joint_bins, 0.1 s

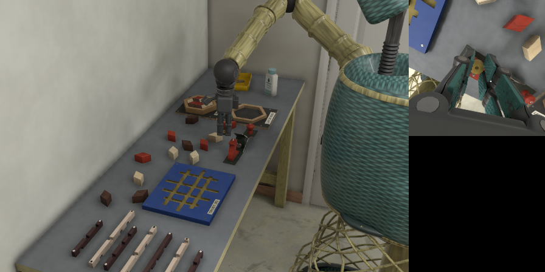R joints 120 29 66 123 -72 -69 -115, 561 9 130, 1 0 -100, 36 -93 0, 18. Torso joints 557. Base. Camera -29 1342 957, 39 -77 -51, -90 -45 -1

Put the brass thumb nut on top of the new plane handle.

127 130 128 133 126 128 131 0 128 128 128 128
